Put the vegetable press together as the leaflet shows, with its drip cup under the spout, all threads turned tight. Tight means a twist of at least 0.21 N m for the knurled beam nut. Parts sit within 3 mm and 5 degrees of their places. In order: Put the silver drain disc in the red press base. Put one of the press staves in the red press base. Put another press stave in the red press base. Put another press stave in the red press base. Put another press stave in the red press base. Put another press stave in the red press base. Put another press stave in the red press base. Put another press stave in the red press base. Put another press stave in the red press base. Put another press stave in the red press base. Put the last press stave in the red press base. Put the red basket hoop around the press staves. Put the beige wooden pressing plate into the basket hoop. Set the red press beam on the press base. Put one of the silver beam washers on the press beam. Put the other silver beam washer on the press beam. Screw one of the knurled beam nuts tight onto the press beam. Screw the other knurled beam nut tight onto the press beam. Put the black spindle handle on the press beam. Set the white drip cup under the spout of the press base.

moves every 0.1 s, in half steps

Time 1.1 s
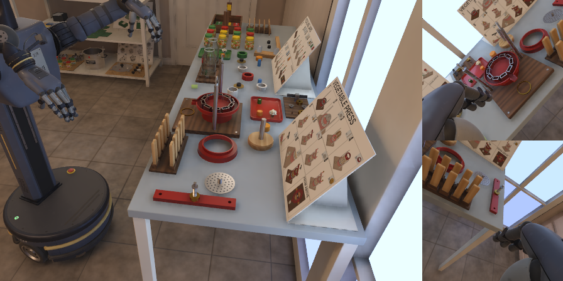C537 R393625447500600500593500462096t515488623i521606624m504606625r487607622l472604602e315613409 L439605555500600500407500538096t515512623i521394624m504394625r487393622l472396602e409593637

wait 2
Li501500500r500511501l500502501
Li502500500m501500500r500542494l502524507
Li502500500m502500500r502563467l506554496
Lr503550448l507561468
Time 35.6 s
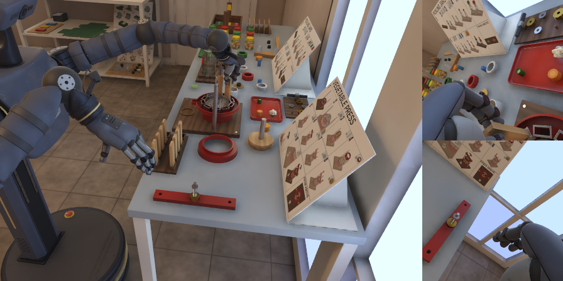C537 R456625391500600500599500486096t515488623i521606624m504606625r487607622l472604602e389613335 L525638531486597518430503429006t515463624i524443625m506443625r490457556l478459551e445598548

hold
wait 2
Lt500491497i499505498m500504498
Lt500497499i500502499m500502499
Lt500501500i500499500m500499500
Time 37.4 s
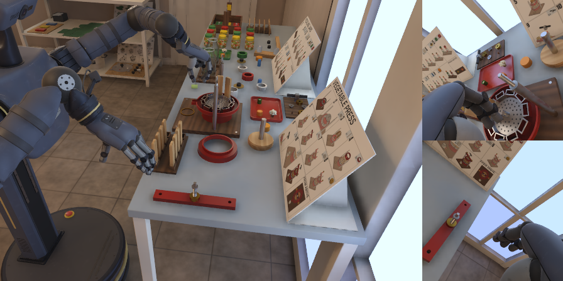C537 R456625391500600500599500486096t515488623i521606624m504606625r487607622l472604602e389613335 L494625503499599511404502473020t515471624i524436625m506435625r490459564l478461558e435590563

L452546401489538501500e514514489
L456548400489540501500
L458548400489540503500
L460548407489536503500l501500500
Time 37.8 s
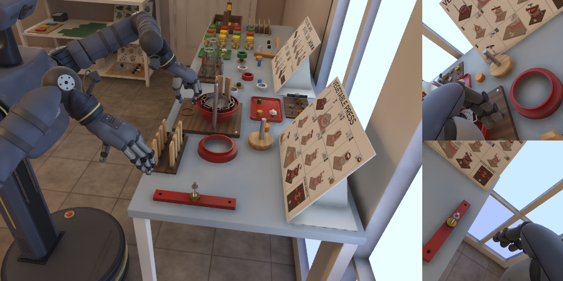C537 R456625391500600500599500486096t515488623i521606624m504606625r487607622l472604602e389613335 L485635481501600504400501502020t515471624i524436625m506435625r490459566l478461559e439594559

L465550419491530502500
L479548450494520500500e513516483
L492544479e507516496
L499526498498502501500
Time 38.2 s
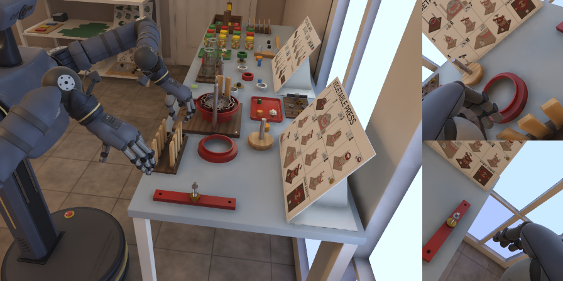C537 R456625391500600500599500486096t515488623i521606624m504606625r487607622l472604602e389613335 L481645471500600501401500514020t515471624i524436625m506435625r490459566l479461559e442598555

L499510502
hold
hold
L500512500
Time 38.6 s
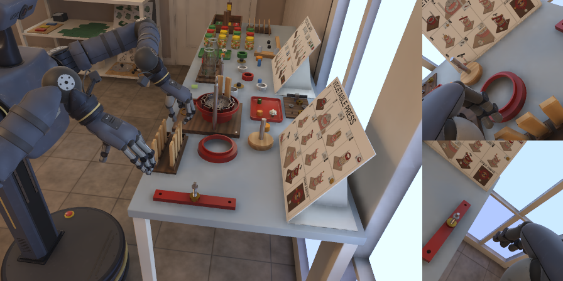C537 R456625391500600500599500486096t515488623i521606624m504606625r487607622l472604602e389613335 L481646471500600500401500514020t515471624i524436625m506435625r490459566l479461559e442599555

L500528500
L500534500
L500528500t500496500i500503500m500504500
L500518500t500495500i500504500m500505500
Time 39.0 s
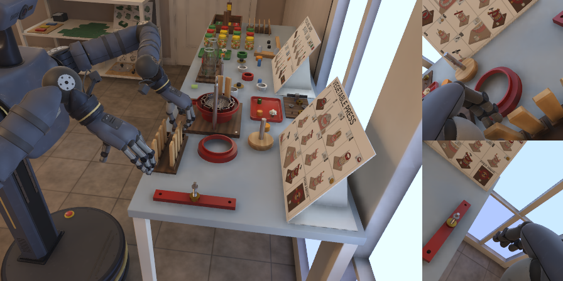C537 R456625391500600500599500486096t515488623i521606624m504606625r487607622l472604602e389613335 L481652471500600500401500514017t515469624i524437625m506437625r490459566l479461559e443602555

Lt500495500m500505500
Lt500495500i500504500m500505500
Lt500495500i500504500m500505500
Lt500495500i500504500m500505500
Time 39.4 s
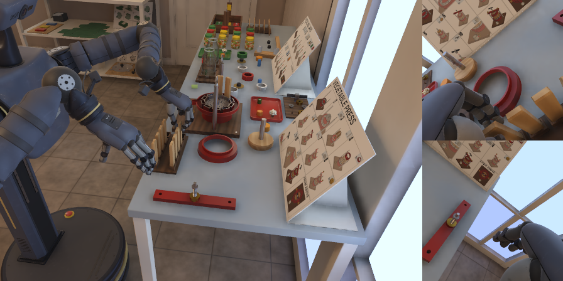C537 R456625391500600500599500486096t515488623i521606624m504606625r487607622l472604602e389613335 L481653471500600500401500514008t515465625i524441625m506443626r490459566l479461559e443603555

Lt500498499i499500500m500501499
Lt501494498i499501499m500503498
Lt501489496i499503498m500504497r500500497l500500498
Lt501488496i499505498m500506497
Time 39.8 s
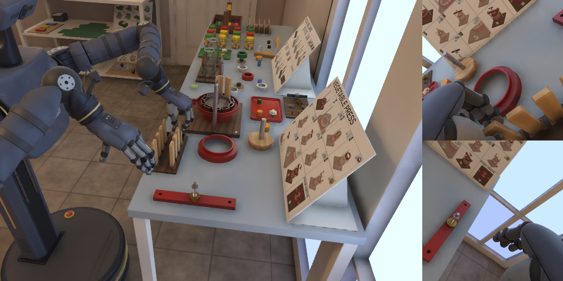C537 R456625391500600500599500486096t515488623i521606624m504606625r487607622l472604602e389613335 L481653471500600500401500514006t515463624i524441625m506443625r490459564l479461558e443603555

Lr500500497l501500497
Li499505499r500500497
Ll501499498
Lr500500497l500500498
L500496500
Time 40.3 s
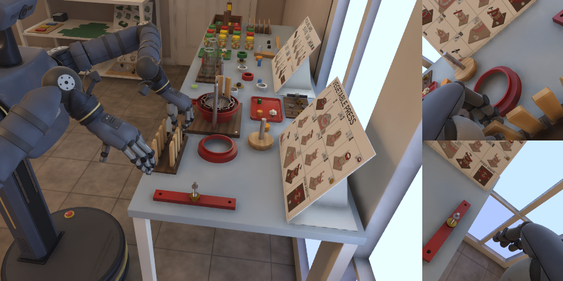C537 R456625391500600500599500486096t515488623i521606624m504606625r487607622l472604602e389613335 L481653471500600500401500514006t515463624i523442625m507443625r490459561l479460555e443603555

L500478500r500500497l500500498
L500456500
L500432500r500499498l500499498e491464495
L502414501e489458495
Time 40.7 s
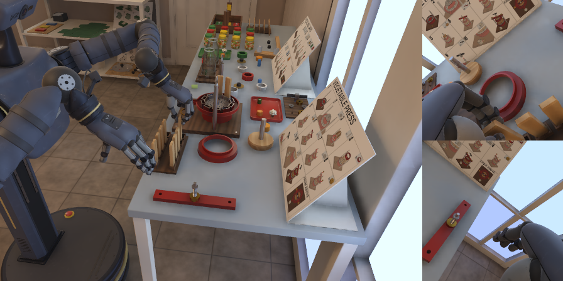C537 R456625391500600500599500486096t515488623i521606624m504606625r487607622l472604602e389613335 L481644471500600500401500514006t515463624i523442625m507443625r491459558l479460553e442598555

L517410507502498501500e490460493
L536418513502494501500t500489496r499499499l500499499e492468491
L564434523500492500500e496480491
L590452535500490500500e501492490
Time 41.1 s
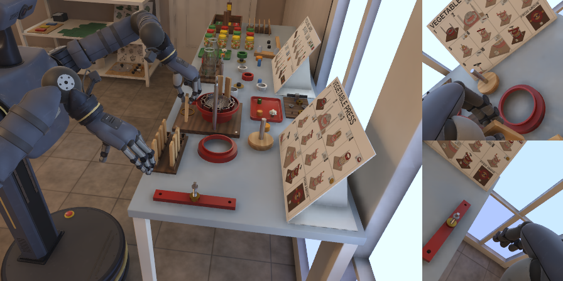C537 R455625391500600500599500486096t515488623i521606624m504606625r487607622l472604602e389613335 L489626474500600501401500510006t515463624i523442625m507443625r490458557l478459552e441591553

L605468541500486500500t500490497r500499499e504498487
L610480545500486500500e509500478
L609484548501486498500
L605488554501486498500
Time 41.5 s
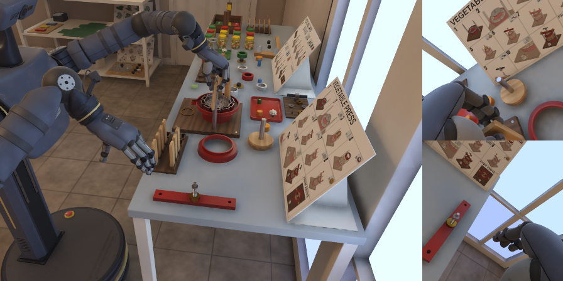C537 R456625391500600500599500486096t515488623i521606624m504606625r487607622l472604602e389613335 L512620484499600500400499500006t515463624i523442625m507443625r490457556l478459551e443591548

L595496567501484498500
L580504582501484498500
L554516599501486498500
L526526610501486496500e486516554
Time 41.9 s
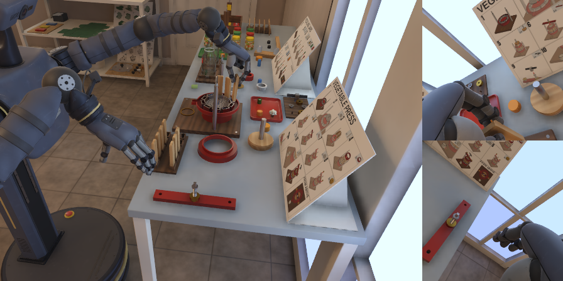C537 R456626390500600500599500486096t515488623i521606624m504606625r487607622l472604602e389613335 L529621502499600501401499489006t515463624i523442625m507443625r490457556l478459551e444595547

L503530611499488496500e476516574
L491532602501492498500e472520573
L490534570500494500500
L496532536
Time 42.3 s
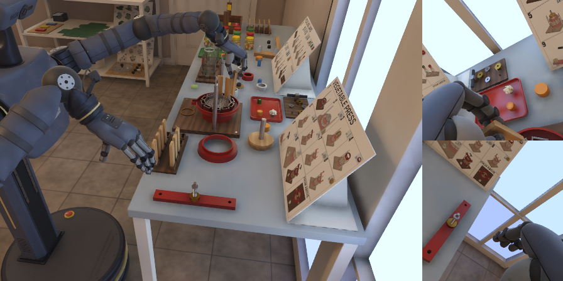C537 R455625391500600500599500486096t515488623i521606624m504606625r487607622l472604602e389613335 L529628523500600500402500482006t515463624i523442625m507443625r490457556l478459551e439599562

L499520512
hold
L498500499
hold
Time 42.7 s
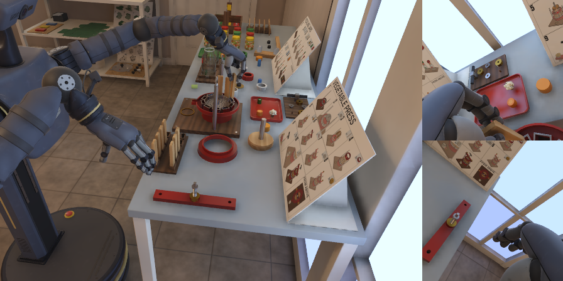C537 R456625391500600500599500486096t515488623i521606624m504606625r487607622l472604602e389613335 L529631524500600500402500482006t515463624i523442625m507443625r490457556l478459551e438600563

hold
hold
L500506500499506496500
L498514499496512493500
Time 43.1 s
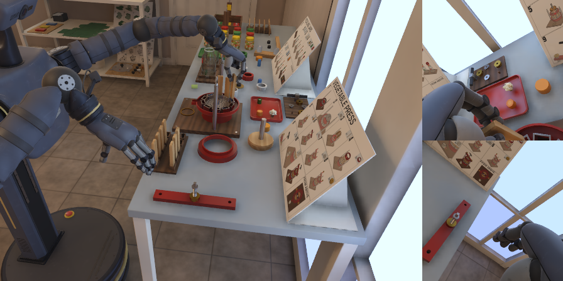C537 R456625391500600500599500486096t515488623i521606624m504606625r487607622l472604602e389613335 L529632524502600500401502485006t515463624i523442625m507443625r490457556l478459551e438601564

L498518501
L499518502499504498500
L500518500
L500518500
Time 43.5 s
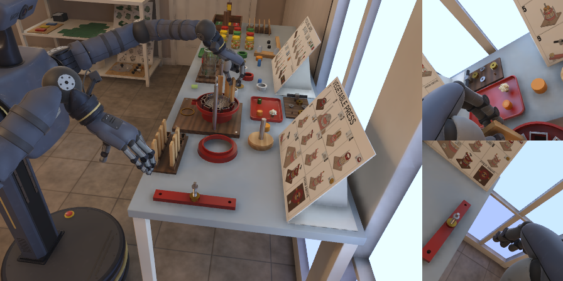C537 R456625391500600500599500486096t515488623i521606624m504606625r487607622l472604602e389613335 L529636524504600498401504488006t515463624i523442625m507443625r490457556l478459551e437603567

L500518500
L500516500
L500510500
L498502499
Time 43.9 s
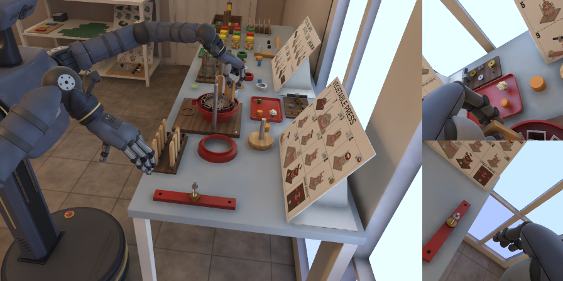C537 R456625391500600500599500486096t515488623i521606624m504606625r487607622l472604602e389613335 L529638524504600498401504488006t515463624i523442625m507443625r490457556l478459551e437605568

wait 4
L500502500
hold
hold
Lt500495498i500502499m499503499
Lt500499500i500501500m500501500
Lt500501500i500498500m500498500
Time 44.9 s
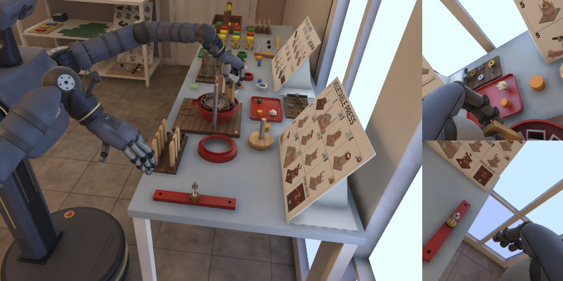C537 R456625391500600500599500486096t515488623i521606624m504606625r487607622l472604602e389613335 L528639524504600498401504488007t515464624i524441625m506443625r490457556l478459551e437605568

L500496500t500503500i500497500m500497500
L500478500t500503500i500496500m500496500
L497454497
L486424492t500502500i500499500m500498500r500502503l500501503e496464491
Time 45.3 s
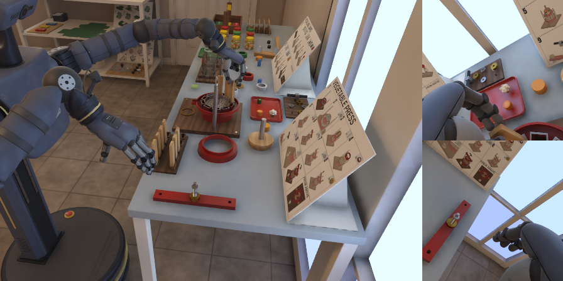C537 R456625391500600500599500486096t515488623i521606624m504606625r487607622l472604602e389613335 L528632524504600498401503488014t515467624i524438625m506439625r490457556l478459551e437603567

L468408487500502500500t500503500i500498500m500497500r500502506e488458497
L434428475502506501500t500503500r500502506l501503504e480466513
L405464462501510502500r500500502l501501505e470482531
L392492456501510502500r500500502e468494537
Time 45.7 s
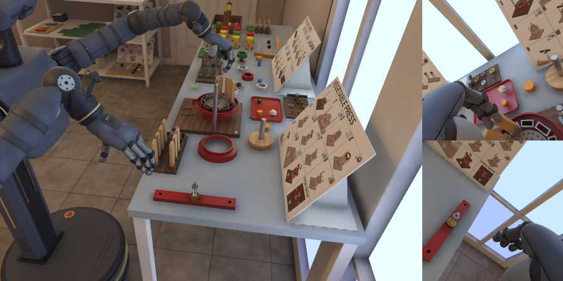C537 R456625391500600500599500486096t515488623i521606624m504606625r487607622l472604602e389613335 L512619517504600499400503493019t515470624i524436625m506436625r490460562l479461557e432596570

L391510452499510502500r500500502e474500532
L396524443501512504500l500500502e483504522
L403532434501512504500r500500502e493500508
L412540424501510504500r500500502e504498495
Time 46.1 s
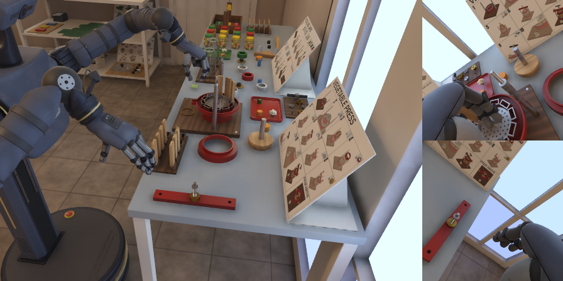C537 R456625391500600500599500486096t515488623i521606624m504606625r487607622l472604602e389613335 L490624504502600499400502501019t515470624i524436625m506436625r490460565l479461559e428596575

L420548418501510504500r500500502e516498482
L429554415499512504500e526500468
L436558413499510502500e533500458
L442558414501510502500e538500447
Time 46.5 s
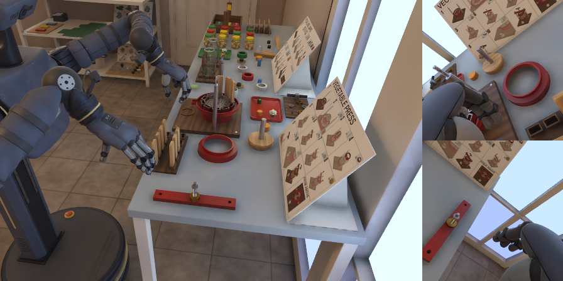C537 R456625391500600500599500486096t515488623i521606624m504606625r487607622l472604602e389613335 L475636485501600500400501509019t515470624i524436625m506436625r490460566l479461560e433596569

L447554418501510502500e538500442
L460546438499506502500
L474534461499504502500
L486518483
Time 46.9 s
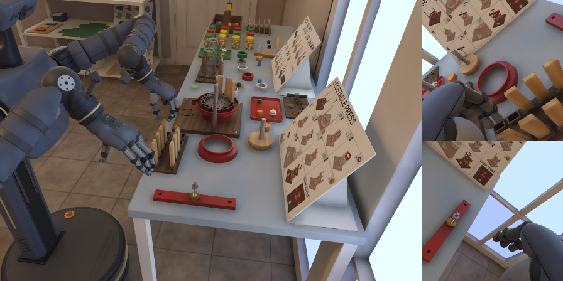C537 R456625391500600500599500486096t515488623i521606624m504606625r487607622l472604602e389613335 L467645473500600501401500513019t515470624i524436625m506436625r490460566l479461560e440597558

hold
hold
hold
hold
hold
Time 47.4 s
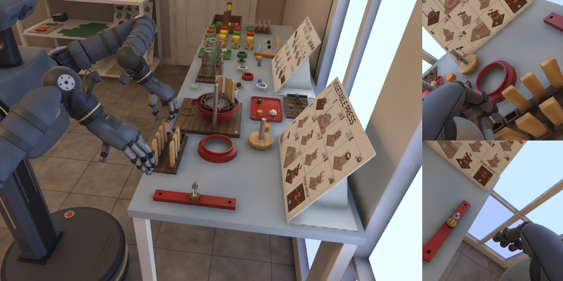C537 R456625391500600500599500486096t515488623i521606624m504606625r487607622l472604602e389613335 L467645473500600500401499513019t515470624i524436625m506436625r490460566l479461560e440597558

L502514501
L502528501499500498500
L499534502
L499532502t500496500i500504500m500505500
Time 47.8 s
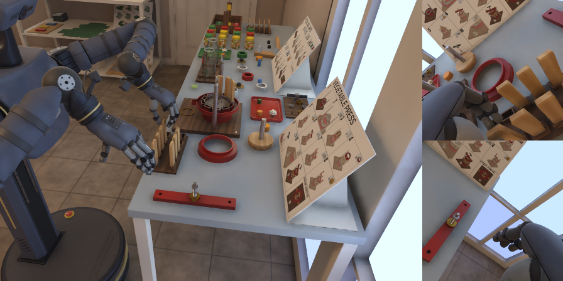C537 R456625391500600500599500486096t515488623i521606624m504606625r487607622l472604602e389613335 L467651473501600500401501513019t515470624i524436625m506436625r490460566l479461560e441599558

L500518500t500495500i500505500
Lt500495500i500505500m500506500
Lt500495500i500505500m500506500
Lt500495500i500505500m500506500
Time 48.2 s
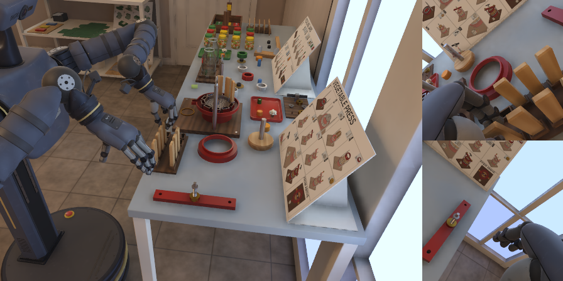C537 R456625391500600500599500486096t515488623i521606624m504606625r487607622l472604602e389613335 L467653473501600500401501513008t515465625i524442626m507443626r490460566l479461560e442601558

Lt501500500i500505500m500501500
Lt501496498i500501499m500502498
Lt501490497i499502499m499504498r500500498l500500498
Lt501486495i499503498m499506497r500500497l501500497
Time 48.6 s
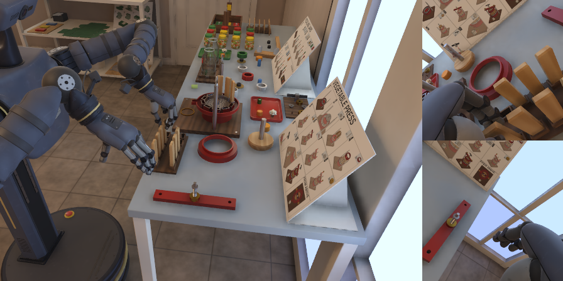C537 R456625391500600500599500486096t515488623i521606624m504606625r487607622l472604602e389613335 L467653473501600500401501513006t515465624i524443626m506444626r490460565l478461559e441601558

Lt501487496i499505498r500500497
Li499506498r500500497l501499497
Lm500506497r500500497
Lr500500497l500500498
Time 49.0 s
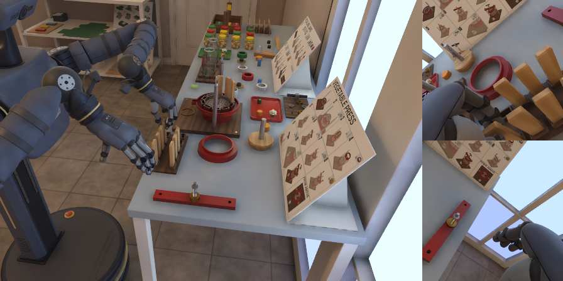C537 R456625391500600500599500486096t515488623i521606624m504606625r487607622l472604602e389613335 L467653473501600500401501513006t515464624i524443625m506444625r490460561l479460555e442601558

Lr500500497l500500498
L500496500
L500478500r500499497l500499498
L501456504500502500500
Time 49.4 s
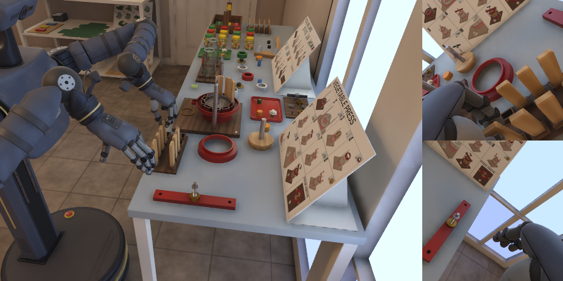C537 R456625391500600500599500486096t515488623i521606624m504606625r487607622l472604602e389613335 L467649473501600500401501514006t515464624i524443625m506444625r490459558l479460553e441600558

L511436520500510500500e478474527
L526426541500518500500r499499499l500499499e465480548
L544432565499528502500e455502570
L556444585499536502500e450524579
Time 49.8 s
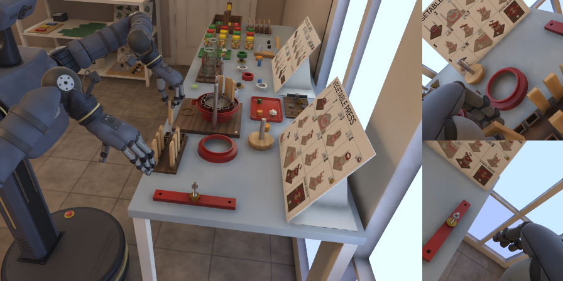C537 R455626391500600500599500486096t515488623i521606624m504606625r487607622l472604602e389613335 L474635484500600500405500530006t515464624i524443625m507444625r490458557l478458552e434597568

L564452596500542500500t500488497r500498499l500500499e450528573
L565460598501544498500e456526558
L565470598501544498500
L567480599500544500500
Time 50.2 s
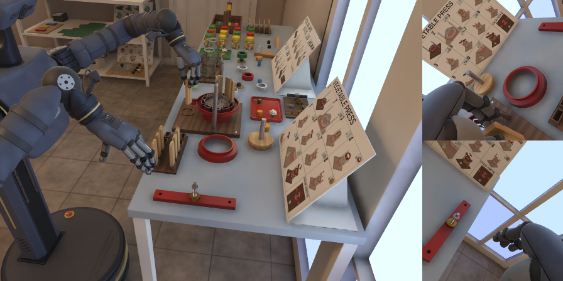C537 R455625391500600500599500486096t515488623i521606624m504606625r487607622l472604602e389613335 L488627506500600500419500559006t515464625i524443625m507444625r490457556l478458551e425603581

L569492599500544500500
L568502601501544498500
L567508599501544498500
L560512588501542498500
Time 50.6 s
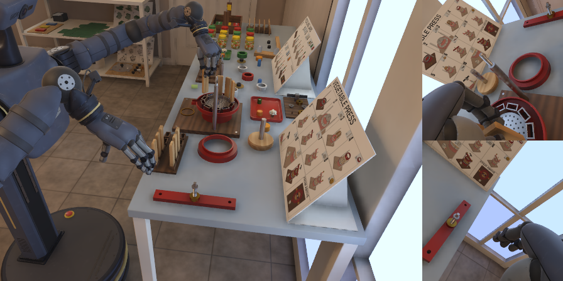C537 R456625391500600500599500486096t515488623i521606624m504606625r487607622l472604602e389613335 L503627527500600499443501582006t515464625i524443625m507444625r490457556l478458551e425608582

L543520560501530498500e518502482
L523524534502516499500e509502490
L508514515
hold
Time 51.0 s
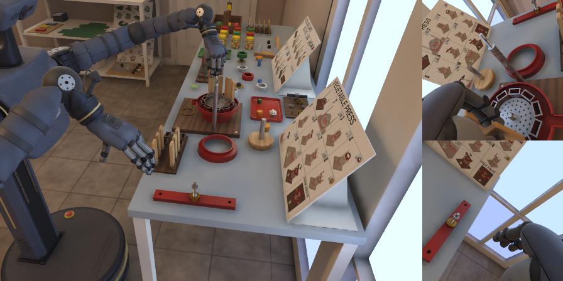C537 R456625391500600500599500486096t515488623i521606624m504606625r487607622l472604602e389613335 L508631534500600499452501588006t515464625i524443625m507444625r490457556l478458551e428609579

L500500500
hold
L500502500
L498508499499504502500
L498514499499506502500
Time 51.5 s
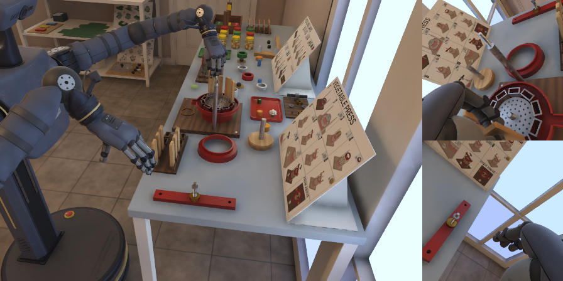C537 R456625391500600500599500486096t515488623i521606624m504606625r487607622l472604602e389613335 L508632534500600500453500588006t515464625i524443625m507444625r490457556l478458551e428610579

L501516498499504502500
L500516500
L498516499
L498518499
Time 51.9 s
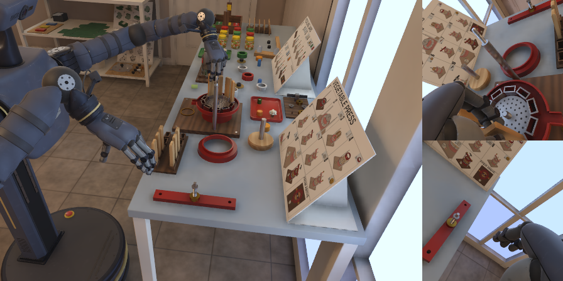C537 R456625391500600500599500486096t515488623i521606624m504606625r487607622l472604602e389613335 L507636534499600499454500589006t515464625i524443625m507444625r490457556l478458551e428611579

L500516500
L500514500
L500508500
hold
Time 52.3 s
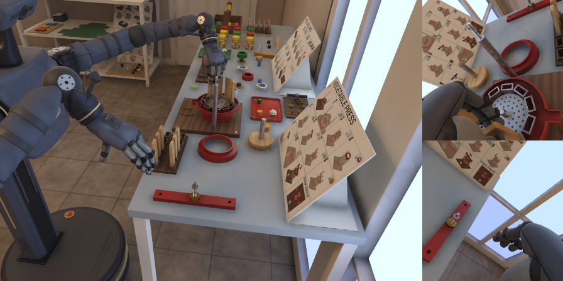C537 R456625391500600500599500486096t515488623i521606624m504606625r487607622l472604602e389613335 L507638534499600499454500589005t515464625i524443625m507444625r490457556l478458551e428613580

L500502500
hold
Lt501491497i499504498m500504498
Lt500497499i500502499m500502499
L500500500t500501500i500499500m500499500
Lt500502500i500498500m500498500
L500496500t500503500i500496500m500497500
L500478500t500504500i500495500m500496500
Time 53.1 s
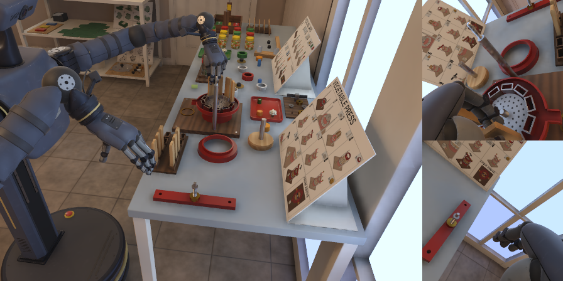C537 R456625391500600500599500486096t515488623i521606624m504606625r487607622l472604602e389613335 L507638534499600499454500589010t515466625i524441625m507441625r490457556l478458551e428612580

L497456497m500496500r500502503l500501503
L480434482500492500500t500504500i500497500m500495500r500503504
L460422465500484500500t500502500r500502507l501502506e482468511
L440428449501476498500e471468521
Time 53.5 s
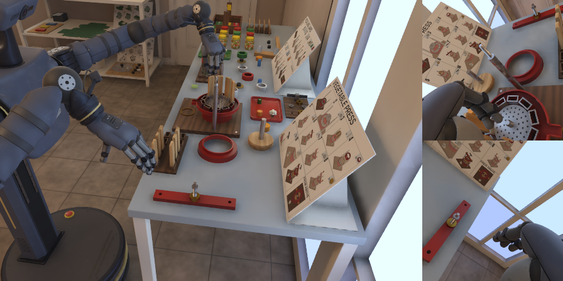C537 R456625391500600500599500486096t515488623i521606624m504606625r487607622l472604602e389613335 L503625530499600499449500586020t514471625i524436625m507436625r490460560l478460554e427607580

L428444431501468498500r500501503l500500503e471474521
L433474414500462500500r500500502l500500502e482482511
L444500400499460502500r500500502e497480497
L456524393499460502500r500500502
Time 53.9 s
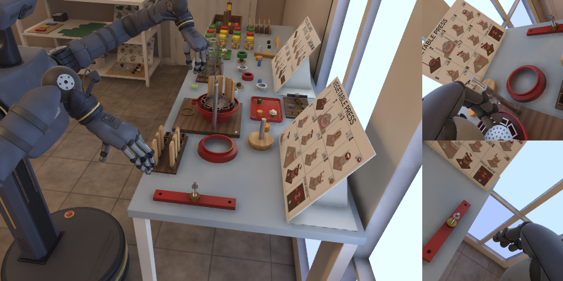C537 R455625391500600500599500486096t515488623i521606624m504606625r487607622l472604602e389613335 L489619512500600500428500569020t514471625i524436625m507435626r490460564l478461558e423602582

L467538392500460500500l501500501
L475548395500462500500r500500501
L480554396500462500500
L482558397500462500500e550478429
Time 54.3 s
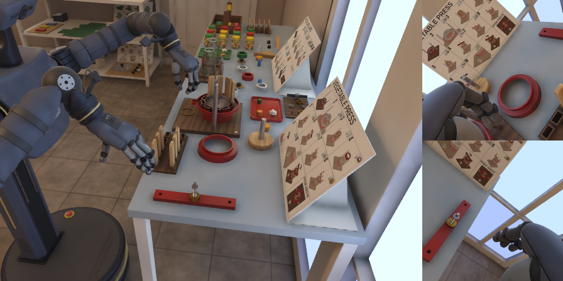C537 R456625391500600500599500486096t515488623i521606624m504606625r487607622l472604602e389613335 L483629489500600501411500546020t514471625i524436625m507435626r490460566l479461559e431599573

L484558397498464499500e551478417
L485556402498466499500e550484408
L485554410500468500500e545488405
L489544432500476500500
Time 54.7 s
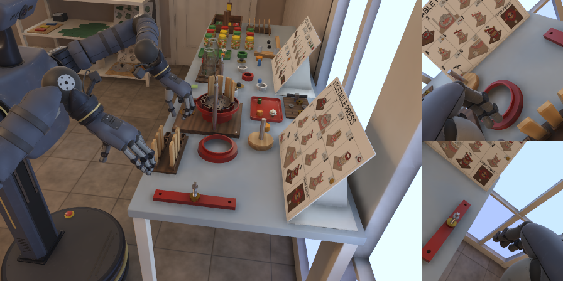C537 R456625391500600500599500486096t515488623i521606624m504606625r487607622l472604602e389613335 L480641467500600501402500521021t514471625i524436625m507435626r490460566l479461559e442595553

L493530458498484499500
L497516482
L499504496500498500500
hold
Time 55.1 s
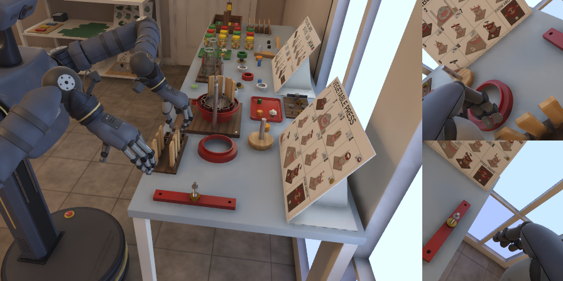C537 R456625391500600500599500486096t515488623i521606624m504606625r487607622l472604602e389613335 L479646462500600500401500514021t514471625i524436625m507435626r490460566l479461559e445595546

hold
L500514500
L499528502
L499534502
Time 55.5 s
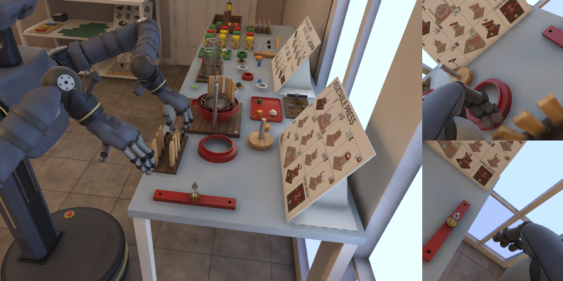C537 R456625391500600500599500486096t515488623i521606624m504606625r487607622l472604602e389613335 L479649462500600500401500514021t514471625i524436625m507435626r490460566l479461559e445597546

L500530500t501494499i500504500m500505499
L500518500t501493499m500506499
Li500505500m500505500
L500500500498498499500t500496500i500505500m500504500
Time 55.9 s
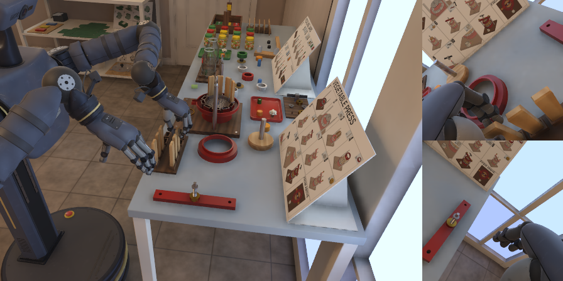C537 R456625391500600500599500486096t515488623i521606624m504606625r487607622l472604602e389613335 L479653462500600500401500514010t515465624i524440625m507440625r490460566l479461559e446599546

Lt500497500i500505500m500504500
L499500502500500500500t500502500i500505500m499505500
Lt500497499i499501499m499501499
L500500500t501491497i499502498m499501498r500500498l500500499
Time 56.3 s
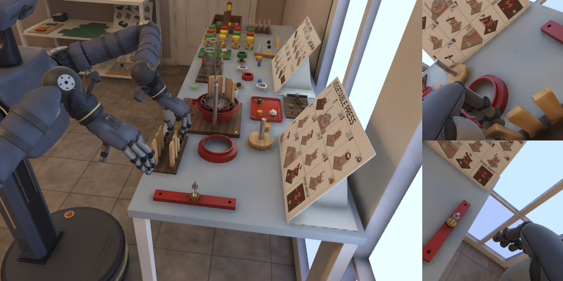C537 R456625391500600500599500486096t515488623i521606624m504606625r487607622l472604602e389613335 L479653462500600500401500514008t515467625i524444626m506444625r490460566l479461559e446599546

Lt501486495i499503498m500502498r500500497l500500497
Lt501488496
Lt501491497m500505498r500500497l501499497
Li498506498r500500497
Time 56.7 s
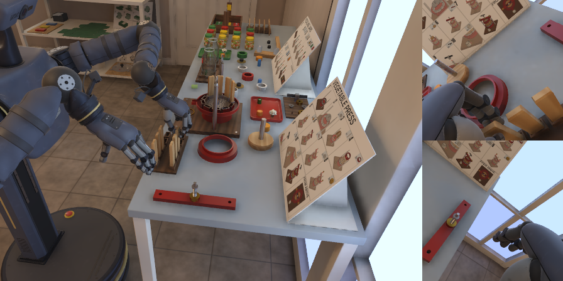C537 R456625391500600500599500486096t515488623i521606624m504606625r487607622l472604602e389613335 L479653462500600500401500514006t515463623i524442625m506442625r490460563l479460556e446599546

Ll501499498
Lr500500497l500500498
L498496499
L498478499r500499497l500500498
